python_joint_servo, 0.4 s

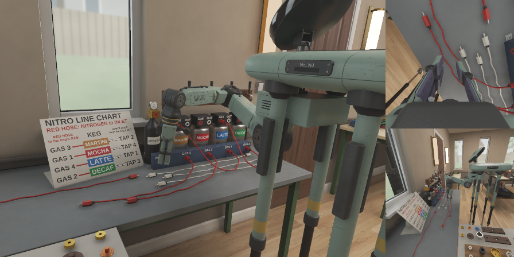R joints 16 106 -78 125 104 -85 45, 484 317 892, 6 12 -99, 91 -41 0, 29. Torso joints 600. Base. Camera -389 707 1271, 83 -49 -25, -50 -87 5
arm.servo_j([0.277, 1.845, -1.367, 2.183, 1.815, -1.482, 0.792])
arm.gripper.move(0.029)
torso.move(0.600)
base.move(0.000, 0.000, 0.000)

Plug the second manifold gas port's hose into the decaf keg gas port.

arm.servo_j([-0.011, 1.790, -1.491, 1.975, 1.728, -1.436, 0.555])
